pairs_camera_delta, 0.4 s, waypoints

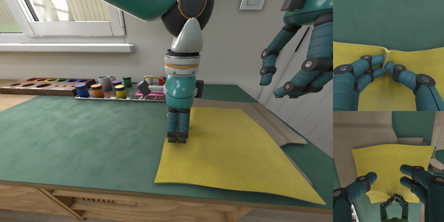R 206 -52 206, -1 83 55, -8 55 -83, 38, tips 0 -28 146, 12 27 147, -12 27 147. L 27 54 280, 0 84 54, 10 -54 84, 0, tips 0 2 141, 12 -14 144, -12 -12 145. Base. Head 0 33. Camera 215, 0 -84 -55

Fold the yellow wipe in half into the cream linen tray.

R: position x=-3 y=+0 z=+1 rotation rx=-0.3 ry=+0.0 rz=+0.0 thumb thumb_x=+0 thumb_y=+0 thumb_z=+0 index index_x=+0 index_y=+1 index_z=+0 middle middle_x=+0 middle_y=+0 middle_z=+1 | L: position x=-5 y=-2 z=+0 rotation rx=+0.0 ry=-0.1 rz=+0.1 thumb thumb_x=+0 thumb_y=-22 thumb_z=-15 index index_x=+0 index_y=+15 index_z=-6 middle middle_x=+0 middle_y=+22 middle_z=-11 | base forward=+0 left=+0 turn_left=+0.0
